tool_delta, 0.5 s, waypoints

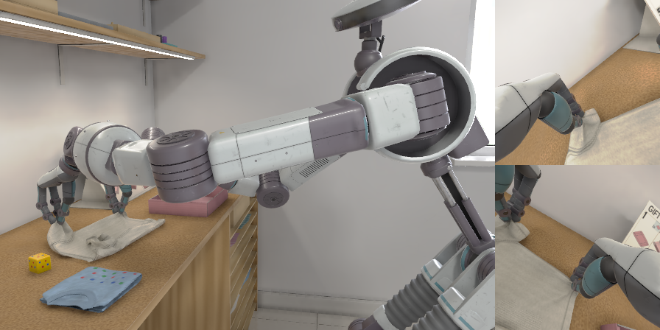R -423 384 1374, -6 100 3, -94 -7 34, 0, tips 21 46 153, 30 60 154, 5 59 154. L -538 359 1190, -6 100 3, 94 7 -35, 0, tips 18 -46 152, 29 -60 154, 6 -61 154. Base. Camera 428, 0 17 98, 100 0 0

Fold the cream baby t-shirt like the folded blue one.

R500499499500500500500t503522491i498485494m501493497 L501501499500500500500t506478492i500514493m501505497 B500500500
